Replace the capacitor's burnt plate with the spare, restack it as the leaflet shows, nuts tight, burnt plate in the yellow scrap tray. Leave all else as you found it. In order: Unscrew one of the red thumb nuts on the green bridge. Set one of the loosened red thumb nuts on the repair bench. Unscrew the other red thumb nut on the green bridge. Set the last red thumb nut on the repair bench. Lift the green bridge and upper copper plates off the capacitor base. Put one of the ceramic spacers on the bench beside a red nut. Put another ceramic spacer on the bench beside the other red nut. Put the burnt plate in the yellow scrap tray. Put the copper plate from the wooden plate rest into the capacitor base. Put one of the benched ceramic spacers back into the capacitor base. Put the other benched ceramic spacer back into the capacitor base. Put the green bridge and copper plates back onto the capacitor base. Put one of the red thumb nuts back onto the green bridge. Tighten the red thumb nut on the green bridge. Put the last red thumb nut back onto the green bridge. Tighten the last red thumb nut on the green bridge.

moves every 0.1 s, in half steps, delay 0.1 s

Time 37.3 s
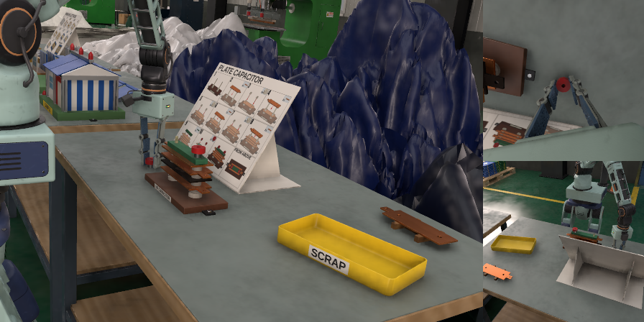C518 R446613597501600500414500551028e433480537

hold
R500502500500500500519
hold
R500502500
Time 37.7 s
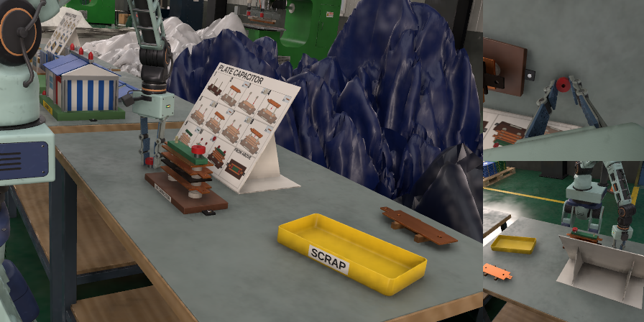C518 R446614597500600500414500551036e433480537

hold
R500496500500502500500
R500482500500514500500
R500462500500532500500
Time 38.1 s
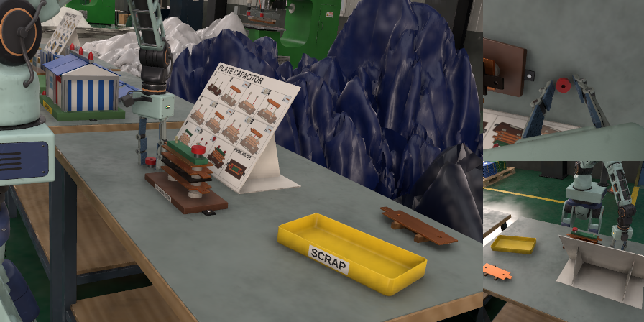C518 R446613597500600500415500553047e432479537

R503434495500556500500
R504412491500578500500
R511402479500594502500
R519402467500608502500
